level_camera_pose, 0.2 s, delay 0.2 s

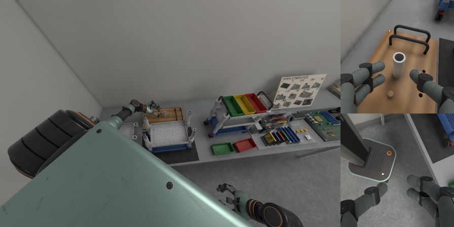R 240 662 -14, -35 91 22, 25 -14 96, 30, tips 0 -24 145, 12 23 146, -12 23 147. L -85 761 554, 71 64 29, 37 0 -93, 38, tips 0 28 145, 12 -27 147, -12 -27 147. Base. Head 33 55. Camera 878, 0 82 57, 100 0 0
R560666246465591522525486596030t500500500i500500500m500500500 L479690389571564529537500407038t500500500i500500500m500500500 B500500500 E500500

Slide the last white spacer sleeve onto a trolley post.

Ri500501500m500500499 L480691388571564528536500407038t500499500
